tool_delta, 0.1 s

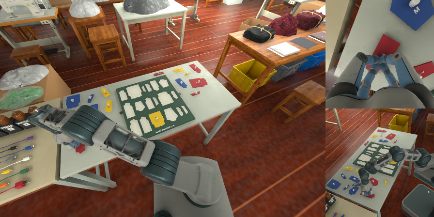R -485 697 275, 0 100 0, 98 0 20, 5, tips 0 -11 156, 14 0 157, 0 13 156, -11 0 156. Base. Head -4 54. Camera 722, 0 81 59, 100 0 0

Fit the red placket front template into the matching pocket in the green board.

R500503484500500497495t500518488i470500480m500470480r528500480
